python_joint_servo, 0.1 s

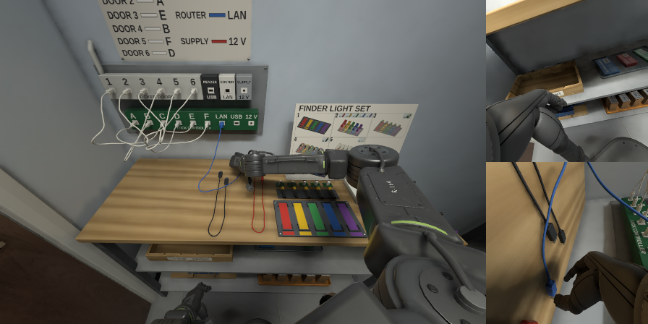R joints 78 53 -96 104 22 -53 21, 617 -249 853, 48 -52 -71, 74 67 0, 15, tips 13 20 104, 12 59 105, 6 37 62, -9 34 55, -18 32 50. L joints -29 3 -26 126 0 -69 23, 265 17 661, -23 -32 -92, -97 13 20, 81, tips 13 10 103, 18 -89 104, 3 -90 105, -11 -90 102, -24 -88 86. Torso joints 645. Base. Head -24 40. Camera 129 -36 1325, 70 -31 -64, -41 -91 0
right.servo_j([1.362, 0.918, -1.673, 1.816, 0.389, -0.928, 0.367])
right.gripper.move(0.015)
right.move_thumb(0.013, 0.020, 0.104)
right.move_index(0.012, 0.059, 0.105)
right.move_middle(0.006, 0.037, 0.062)
right.move_ring(-0.009, 0.034, 0.055)
right.move_little(-0.018, 0.032, 0.050)
left.servo_j([-0.507, 0.060, -0.450, 2.206, -0.002, -1.197, 0.396])
left.gripper.move(0.081)
left.move_thumb(0.013, 0.010, 0.103)
left.move_index(0.018, -0.089, 0.104)
left.move_middle(0.003, -0.090, 0.105)
left.move_ring(-0.011, -0.090, 0.102)
left.move_little(-0.024, -0.088, 0.086)
torso.move(0.645)
base.move(0.000, 0.000, 0.000)
head.move(-0.420, 0.699)

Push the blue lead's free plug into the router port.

right.servo_j([1.324, 0.903, -1.674, 1.782, 0.347, -0.906, 0.393])
right.move_index(0.012, 0.058, 0.105)
head.move(-0.419, 0.699)
